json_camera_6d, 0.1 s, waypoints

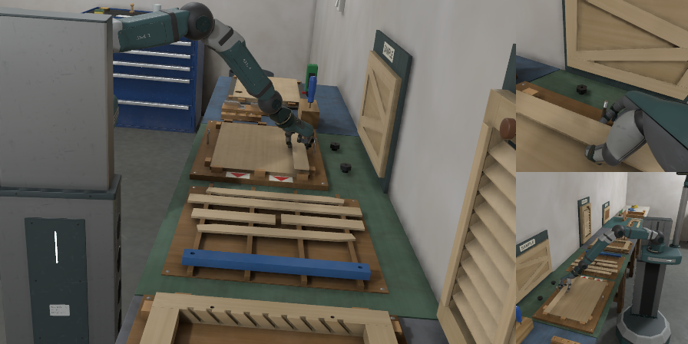R 137 -89 1912, -7 61 79, 100 10 1, 26, tips 14 19 124, 15 74 125, 6 45 62. Base. Camera 643, 8 -92 -37
{"arm": {"position": [0.137, -0.089, 1.912], "rotation": [0.072, -0.786, 0.613, 0.995, 0.098, 0.009], "gripper": 0.026, "thumb": [0.014, 0.019, 0.124], "index": [0.015, 0.074, 0.125], "middle": [0.006, 0.045, 0.062]}, "base": [0.000, 0.000, 0.000]}

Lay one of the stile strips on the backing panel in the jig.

{"arm": {"position": [0.137, -0.088, 1.912], "rotation": [0.062, -0.787, 0.614, 0.996, 0.086, 0.009], "gripper": 0.032, "thumb": [0.014, 0.014, 0.124], "index": [0.015, 0.079, 0.125], "middle": [0.006, 0.044, 0.063]}, "base": [0.000, 0.000, -0.001]}
